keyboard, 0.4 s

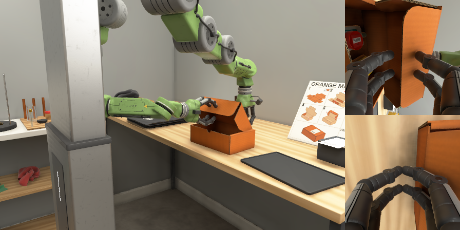R 322 317 1248, 3 100 2, -80 4 -60, 0, tips 18 -6 145, 18 6 145, -18 6 145, -18 -7 146. L 162 239 1191, 78 17 59, 14 -98 11, 33, tips 18 27 146, 18 -21 146, -18 -22 147, -18 28 146. Base. Camera 1211, 0 21 98, 100 1 0

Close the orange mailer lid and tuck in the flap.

R> a4 r22 s3 i2 l2 index 0 1 0 L> a8 f2 s7 k14 j19 x19 thumb 0 -11 -1 index 0 11 -3 middle 0 12 -3 ring 0 -12 -2
